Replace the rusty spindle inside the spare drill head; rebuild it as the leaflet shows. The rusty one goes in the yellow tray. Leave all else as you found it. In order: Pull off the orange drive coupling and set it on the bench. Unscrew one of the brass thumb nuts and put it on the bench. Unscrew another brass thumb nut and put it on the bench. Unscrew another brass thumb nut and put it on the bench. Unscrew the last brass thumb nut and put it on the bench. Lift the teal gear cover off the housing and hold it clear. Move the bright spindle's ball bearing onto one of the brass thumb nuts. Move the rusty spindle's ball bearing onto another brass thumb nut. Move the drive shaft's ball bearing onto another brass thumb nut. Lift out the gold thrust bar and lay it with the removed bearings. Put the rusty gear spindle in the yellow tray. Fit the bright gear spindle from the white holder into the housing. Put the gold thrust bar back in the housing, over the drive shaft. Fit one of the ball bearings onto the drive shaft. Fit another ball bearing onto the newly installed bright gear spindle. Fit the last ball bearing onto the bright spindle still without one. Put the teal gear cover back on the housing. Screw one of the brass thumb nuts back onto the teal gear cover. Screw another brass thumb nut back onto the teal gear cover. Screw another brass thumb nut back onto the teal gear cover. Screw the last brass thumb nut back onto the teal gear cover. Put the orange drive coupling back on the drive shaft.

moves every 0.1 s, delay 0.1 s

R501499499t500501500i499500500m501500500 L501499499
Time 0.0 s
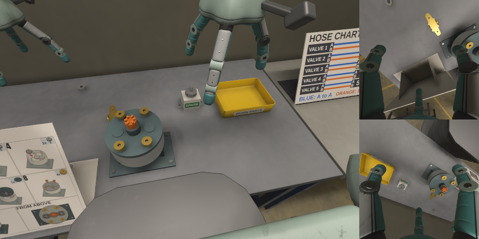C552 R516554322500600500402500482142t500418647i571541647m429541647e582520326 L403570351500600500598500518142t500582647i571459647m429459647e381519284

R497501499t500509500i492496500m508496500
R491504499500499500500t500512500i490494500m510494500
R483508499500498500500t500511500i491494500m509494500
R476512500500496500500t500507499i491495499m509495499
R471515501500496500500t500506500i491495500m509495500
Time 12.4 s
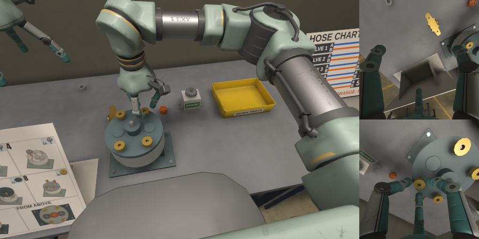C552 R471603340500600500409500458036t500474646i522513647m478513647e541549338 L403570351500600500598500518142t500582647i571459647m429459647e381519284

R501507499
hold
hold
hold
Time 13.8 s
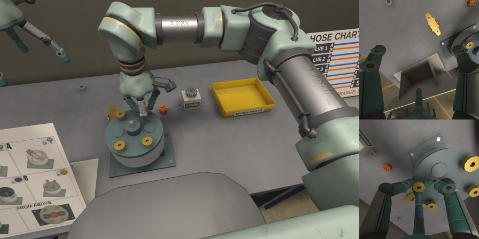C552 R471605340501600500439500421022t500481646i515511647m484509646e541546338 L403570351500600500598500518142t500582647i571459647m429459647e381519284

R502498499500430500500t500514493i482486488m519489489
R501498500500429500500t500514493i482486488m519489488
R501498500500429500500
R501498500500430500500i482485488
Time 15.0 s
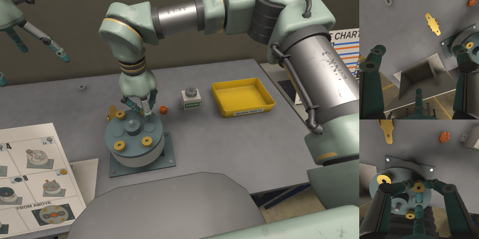C552 R471605340501600501600499509020t500481645i515510646m485509646e540534336 L403570351500600500598500518142t500582647i571459647m429459647e381519284

R500498499499430500500t500515493i483484488m518489489
R501498499499430500500
R501498499500430500500
R501498498500429500500
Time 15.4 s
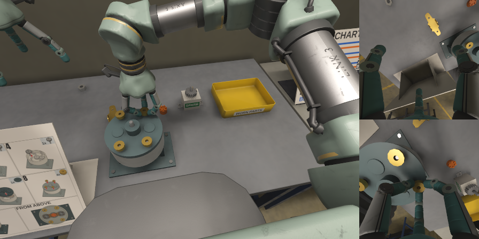C552 R471605340500600500564500576020t500481646i515510646m485509646e540531335 L403570351500600500598500518142t500582647i571459647m429459647e381519284

R501498498500429500500
R501498498500429500500
R501498498500429500500
R501498498500429500500
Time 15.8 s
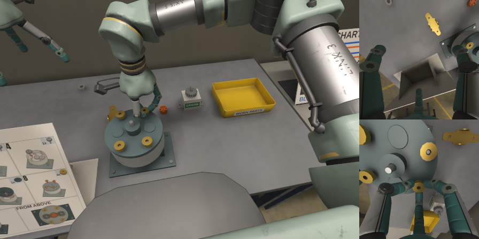C552 R471605340500600500492500600020t500481646i515510646m485509646e540529334 L403570351500600500598500518142t500582647i571459647m429459647e381519284

R501498498500433500500
R501498498500451500500
hold
R502498498500489500500
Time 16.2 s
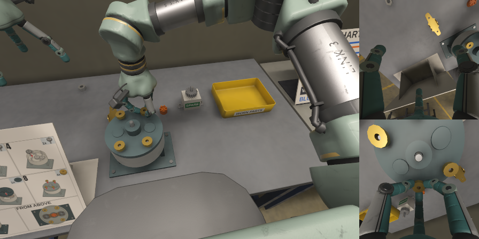C552 R471605340500600500432500573020t500481646i515510646m485509646e539528334 L403570351500600500598500518142t500582647i571459647m429459647e381519284

hold
Rt500515492i483484488m517488489
hold
R502498498500502500500t500508497i491491495m509494496
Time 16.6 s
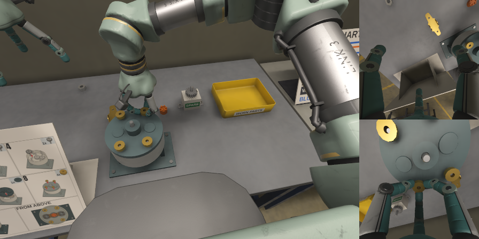C552 R471605340500600500427500569020t500481645i515510646m485509646e539527334 L403570351500600500598500518142t500582647i571459647m429459647e381519284

R502498498500505500500t500500501i499500500m501500500
R502498498500512500500t500499500i501501500m499501500
R502499498500523500500t500498499i502501499m498501499
R502499499500537500500t500497499i503501499m498501499
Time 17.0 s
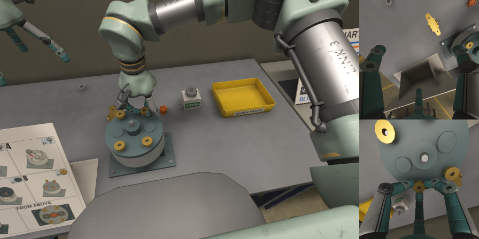C552 R471605340500600500435500576025t500479646i517511646m482511646e539528334 L403570351500600500598500518142t500582647i571459647m429459647e381519284

R501499499500552500500t500497500
R501499500500562500500t500499500e500510503
R501499499500568500500i502501500m498500500
R501499499500570500500t500499501i502501501
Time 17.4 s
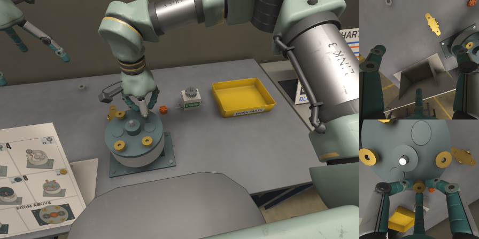C552 R471605340500600500491500600029t500477645i519512646m481512646e540529335 L403570351500600500598500518142t500582647i571459647m429459647e381519284

R502499499500571500500t500498501i502501501m498501501
R501499499501571501500m498501501
R502499499501571500500i501500500
R502499499501571500500
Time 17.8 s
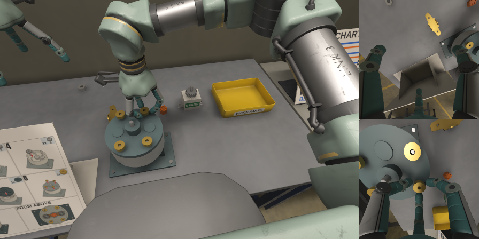C552 R471605340500600500564500577033t500475646i521513647m479512647e540532335 L403570351500600500598500518142t500582647i571459647m429459647e381519284

R501499499500571500500
R501498499500571501500
R501498499500571501500
R501499499500571500500
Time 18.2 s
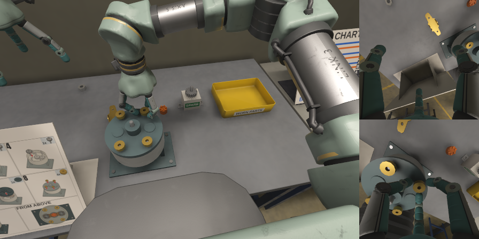C552 R471605340500600500600500509034t500475646i521513646m478512647e541534336 L403570351500600500598500518142t500582647i571459647m429459647e381519284

R501499499500571500500e500514503
R501499499500571500500
R501499499501571500500
R501499499500571500500
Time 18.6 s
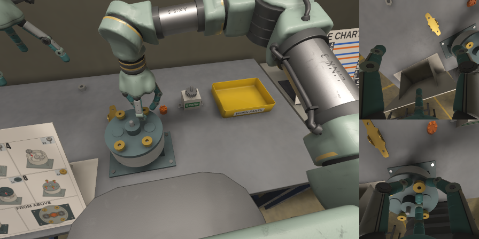C552 R471605340500600500577500436034t500475646i521513646m478512647e541537337 L403570351500600500598500518142t500582647i571459647m429459647e381519284

R501499499500571500500
R501499499500572500500
R501499499500572500500
R502499499501571500500
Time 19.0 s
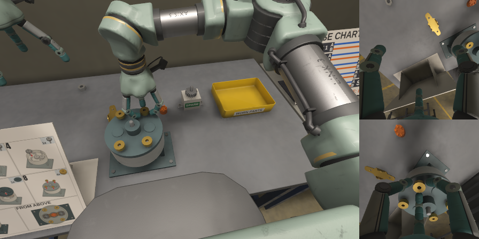C552 R471604340500600500509500400034t500475646i521513646m478512647e541541338 L403570351500600500598500518142t500582647i571459647m429459647e381519284

R502499499500571500500
R502499499500571500500e499518502
R501498499500571500500
R501499499500571500500
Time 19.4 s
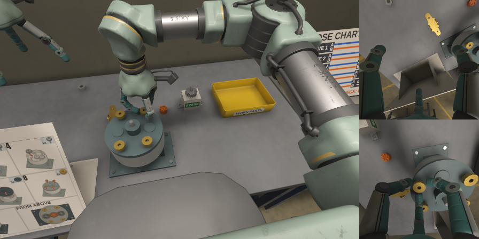C552 R471604340500600500436500423034t500475646i521513646m478512647e542546338 L403570351500600500598500518142t500582647i571459647m429459647e381519284

R501498499500571500500
R501499499500571500500
R501499499500571500500
R501499499500559500500
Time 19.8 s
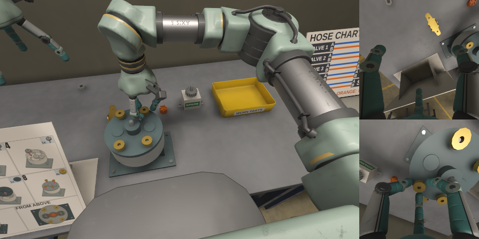C552 R471604340500600500400500491034t500475646i521512646m478512647e541550339 L403569351500600500598500518142t500582647i571459647m429459647e382519284

R501499499501538500500
R501499499501519500500
hold
hold
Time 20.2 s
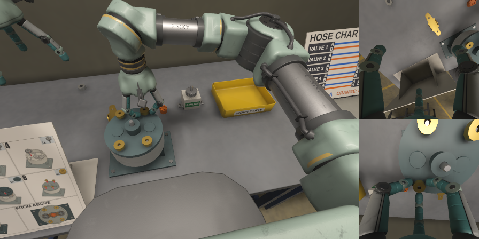C552 R471604340500600500403500525034t500475646i521513646m478512647e541553339 L403569351500600500598500518142t500582647i571459647m429459647e382519284

hold
R502499498500498500500t500503500i497498500m504498500
R502499499500496500500t500504500i496498500
R502499499500492500500t500504500i496498500m505497500
R501498499500486500500t500504500i496498500m504498500
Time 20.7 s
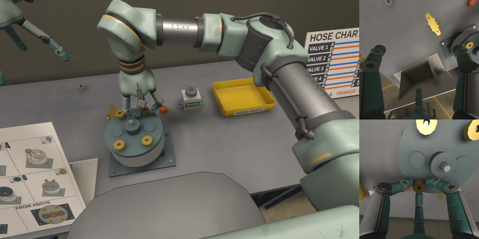C552 R471604340500600500403500523027t500478646i519511646m481511647e541552339 L403569351500600500598500518142t500582647i571459647m429459647e382519284

R501498499500473500500t500501500i498499499m503498499
R501499499500460500500t500506497i492495496m509495495
R501499499500445500500t500510495i487491492m515492492
R502499499500435500500t500510495i487491493m515493492
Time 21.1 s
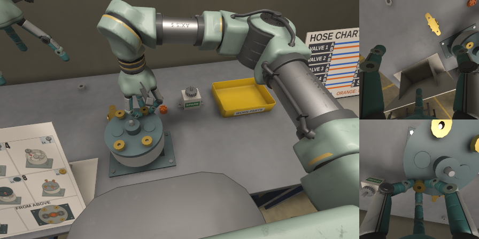C552 R471604340500600500400500492022t500481646i516511646m483509646e541550338 L403569351500600500598500518142t500582647i571459647m429459647e382519284

R502498499500429500500i488491493e500486499
R502498499500426500500t500510495i487490492m515493492
R502498499500425500500t500512494i485489491m517491490
R502498499500425500500t500513494i484487490m519490489
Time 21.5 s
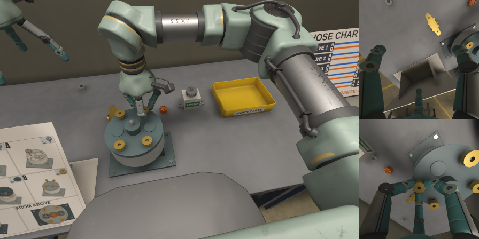C552 R471604340500600500434500425021t500481645i515511645m484509646e542545338 L403570351500600500598500518142t500582647i571459647m429459647e382519284

R502498499500425500500t500514493i483487489
R502498499500425500500
R501498499500424500500
R501498499500424500500
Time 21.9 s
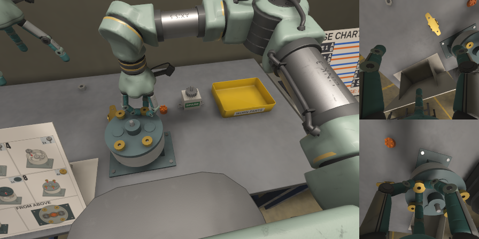C552 R471605340500600500511500401021t500482645i515510645m484509646e542540337 L403570351500600500598500518142t500582647i571459647m429459647e382519284

R501498499500424500500
R501498499500425500500
R501498499500425500500
R501498499500425500500i484486489m519490489
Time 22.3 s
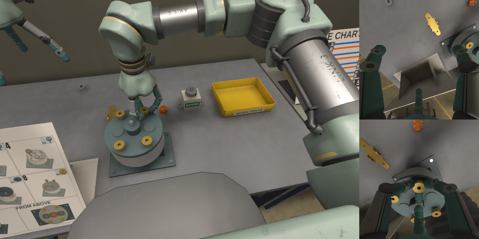C552 R471604340500600500581500442021t500482645i515510645m484509646e541536337 L403570351500600500598500518142t500582647i571459647m429459647e381519284

R501498499500424500500
R501498499500424500500
R501498499500424500500
R501498499500425500500
